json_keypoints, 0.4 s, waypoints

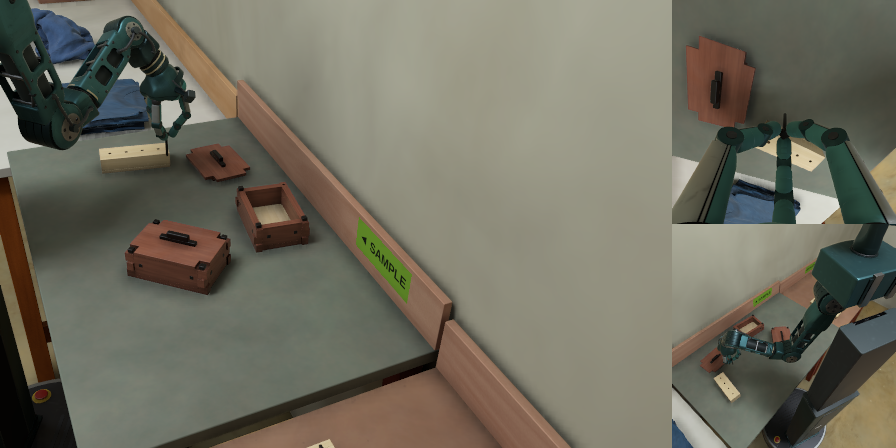R 273 342 126, -1 0 -100, -95 -30 1, 9, tips 0 -13 152, 11 6 152, -12 7 152. Base. Camera 560 -1072 860, 7 82 -56, 100 -4 7
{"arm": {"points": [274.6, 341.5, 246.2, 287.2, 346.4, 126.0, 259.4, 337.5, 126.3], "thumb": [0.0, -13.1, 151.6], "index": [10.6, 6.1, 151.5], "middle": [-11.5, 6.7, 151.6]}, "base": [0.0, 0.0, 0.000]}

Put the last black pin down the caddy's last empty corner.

{"arm": {"points": [384.7, 306.8, 247.1, 394.2, 305.4, 127.0, 374.3, 307.9, 127.1], "thumb": [0.0, -4.5, 147.6], "index": [-0.4, 0.1, 145.5], "middle": [-0.1, -1.3, 144.7]}}
